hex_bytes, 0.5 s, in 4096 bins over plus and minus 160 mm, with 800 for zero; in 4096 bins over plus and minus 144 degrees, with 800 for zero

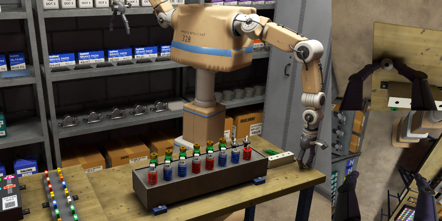R -247 248 1860, 0 100 0, 71 0 -71, 126, tips 0 -74 146, 0 74 147. L 623 767 1340, 0 100 0, -82 0 -57, 28, tips 0 23 146, 0 -22 146. Base. Camera 1582, 0 35 93, 100 0 0

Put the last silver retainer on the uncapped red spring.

8028057FF8008008000008008008008008008008047FC758800800800E6A800800800800800800800800800
